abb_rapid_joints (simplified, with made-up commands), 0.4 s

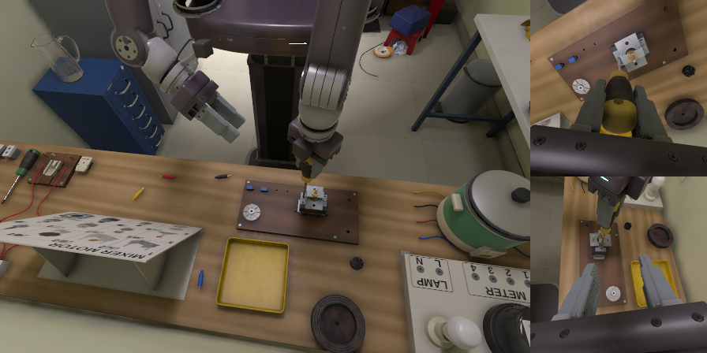R joints 3 -6 69 93 85 50 2, 398 -39 324, 25 75 -62, 92 1 38, 50. L joints -10 24 34 98 -1 23 -26, 418 124 238, 2 0 -100, 60 80 1, 33. Torso joints 874. Base. Camera 738 89 738, -49 -10 -87, -14 99 -4
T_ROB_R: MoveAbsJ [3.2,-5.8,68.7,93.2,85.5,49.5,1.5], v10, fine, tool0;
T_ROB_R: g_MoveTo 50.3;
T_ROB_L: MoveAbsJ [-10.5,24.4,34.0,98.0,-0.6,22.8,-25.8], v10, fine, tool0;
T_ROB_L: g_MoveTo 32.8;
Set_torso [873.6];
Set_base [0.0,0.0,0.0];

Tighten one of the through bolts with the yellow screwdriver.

T_ROB_R: MoveAbsJ [3.2,-5.7,68.6,93.2,85.4,49.5,1.6], v10, fine, tool0;
T_ROB_L: MoveAbsJ [-10.1,24.7,34.3,97.9,0.0,22.7,-80.3], v10, fine, tool0;
T_ROB_L: g_MoveTo 0.1;
